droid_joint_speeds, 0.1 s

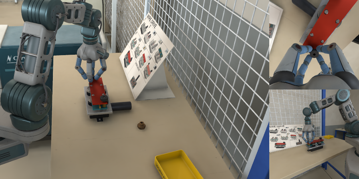R joints 47 -83 20 97 -1 63 -111, 493 108 113, -1 0 -100, -84 54 1, 26, tips 0 -22 158, 23 0 157, 0 23 159, -24 0 158. Torso joints 576. Base. Camera 24 -908 773, 48 69 -54, 84 -54 6

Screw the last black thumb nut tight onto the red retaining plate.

[0.00, 0.00, 0.00, 0.00, 0.00, 0.00, 0.00, 0.84, 0.000, 0.000, 0.000, 0.039, 0.000, 0.011, 0.000, 0.000, 0.000, 0.014, 0.000, 0.000, 0.000, 0.000, 0.000, 0.00]
